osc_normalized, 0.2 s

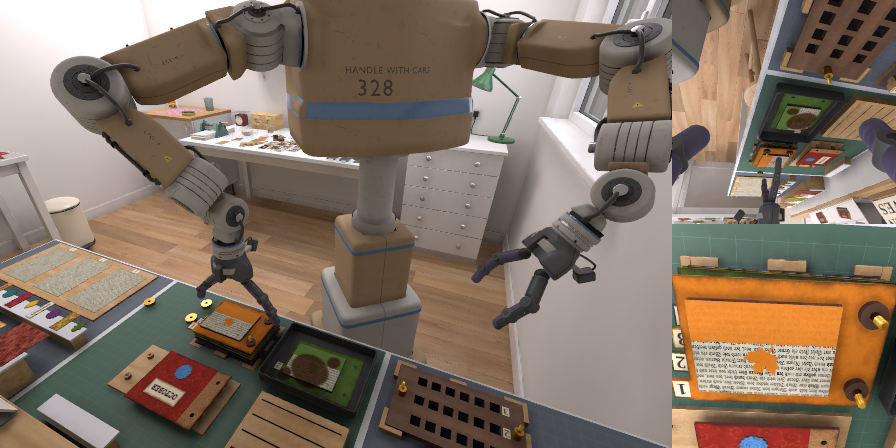R 186 -391 69, 2 -3 -100, 63 77 -1, 126, tips 0 -97 131, 0 96 133. L 413 35 196, -21 -53 -82, 93 -37 0, 95, tips 0 56 146, 0 -55 147. Base. Camera 735 -343 560, -84 26 -48, 29 96 1

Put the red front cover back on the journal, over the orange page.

[0.070, -0.066, 0.024, 0.007, 0.002, -0.001, -1.00, 0.000, 0.000, 0.000, 0.000, 0.000, 0.000, 0.000, 0.000, 0.000, 0.000, 0.000, 0.000, -0.51, 0.000, 0.000, 0.000, 0.000, 0.000, 0.000, 0.000, 0.000, 0.000]
